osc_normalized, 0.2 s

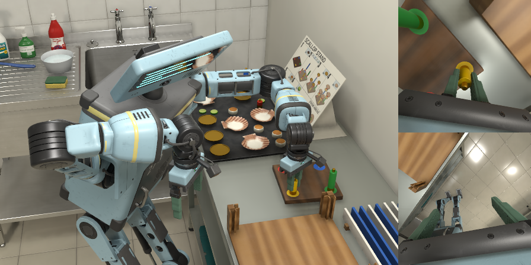R 333 -274 1190, 0 0 -100, 0 -100 0, 110. L 506 177 958, 0 0 -100, -41 -91 0, 23. Base. Camera 807 -1209 2092, -35 76 -55, 91 42 -1

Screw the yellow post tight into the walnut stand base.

[0.000, 0.000, 0.000, 0.000, 0.000, 0.000, -1.00, 0.000, 0.000, 0.000, 0.000, 0.000, -0.202, 0.76, 0.000, 0.000, 0.000]
